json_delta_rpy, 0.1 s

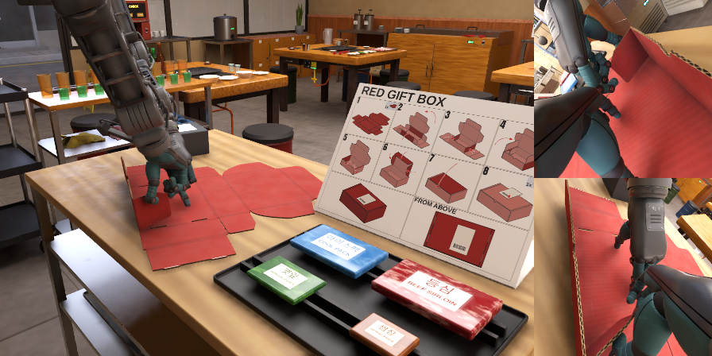R 162 -345 863, -10 -16 -98, 56 80 -19, 29, tips 15 16 107, 16 77 108, 6 44 74, -10 41 66. L 206 -233 834, 19 2 -98, -17 99 -1, 71, tips 16 13 122, 16 -103 124, 6 -44 74, -10 -40 66. Base. Camera 156 -1242 1262, 23 90 -37, 97 -25 -1

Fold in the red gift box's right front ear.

{"right": {"position": {"x": -5.8, "y": 9.5, "z": -2.7}, "rotation": {"roll": -0.1, "pitch": -0.3, "yaw": 3.9}, "grip": 0.29, "middle": {"middle_x": 0.0, "middle_y": -0.9, "middle_z": 0.8}}, "left": {"grip": 0.59}}
